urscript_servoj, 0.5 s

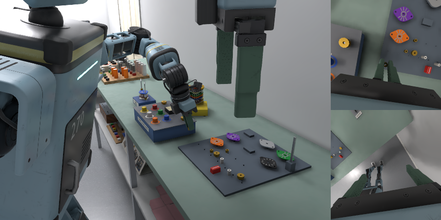R joints -2 139 35 99 137 -90 32, 398 -313 441, 0 0 -100, 0 -100 0, 110. L joints 110 67 -115 131 -117 74 94, 383 313 94, 24 10 -97, 40 -92 1, 11. Torso joints 489. Base. Camera 325 -639 547, -3 93 -37, 100 2 -4
servoj([-0.0418, 2.4239, 0.6086, 1.7318, 2.3927, -1.5787, 0.5589]) # right
rq_move(0) # right
servoj([1.9235, 1.1697, -2.0014, 2.2917, -2.0414, 1.2928, 1.6322]) # left
rq_move(229) # left
set_torso([0.489])
set_base([0.000, 0.000, 0.0000])

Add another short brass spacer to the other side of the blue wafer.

servoj([-0.0437, 2.4235, 0.6078, 1.7313, 2.3919, -1.5777, 0.5579]) # right
servoj([2.0254, 1.4907, -1.9238, 2.2733, -1.9031, 1.3518, 1.2433]) # left
rq_move(236) # left
set_base([0.000, 0.000, -0.0002])
